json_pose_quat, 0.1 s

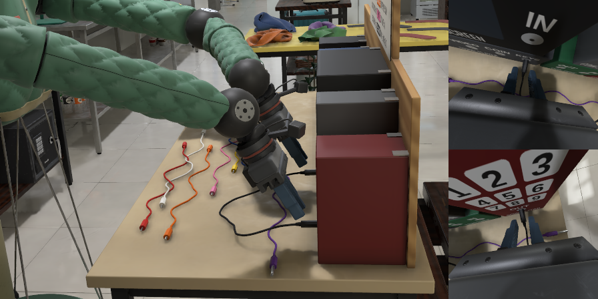R 887 -532 82, 50 0 -87, 0 -100 0, 23. L 884 -268 81, 50 0 -87, 1 -100 0, 23. Base. Camera 946 -1605 567, -16 93 -32, 99 15 -7
{"right": {"position": [0.887, -0.532, 0.082], "rotation": [0.002, -0.966, 0.002, -0.257], "gripper": 0.023}, "left": {"position": [0.884, -0.268, 0.081], "rotation": [0.000, -0.966, -0.003, -0.259], "gripper": 0.023}, "base": [0.000, 0.000, 0.000]}

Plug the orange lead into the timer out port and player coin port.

{"right": {"position": [0.861, -0.527, 0.094], "rotation": [-0.015, -0.964, 0.060, -0.258]}, "left": {"position": [0.859, -0.245, 0.094], "rotation": [0.015, -0.964, -0.055, -0.259]}}
